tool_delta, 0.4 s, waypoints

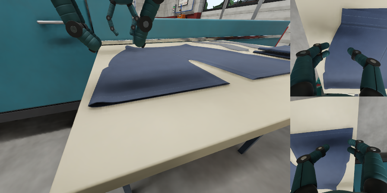R -39 12 166, 1 100 0, -97 1 -24, 46, tips 0 -32 145, 12 30 147, -12 30 147. L -89 20 514, -1 100 0, 97 1 24, 46, tips 0 32 145, 12 -31 146, -12 -31 146. Base. Head 23 34. Camera 906, 0 56 83, 100 0 0

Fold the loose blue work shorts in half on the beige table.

R493529508500499495501t500500500i500500500m500500500 L522493506500500494499t500500500i500500500m500500500 B500500500
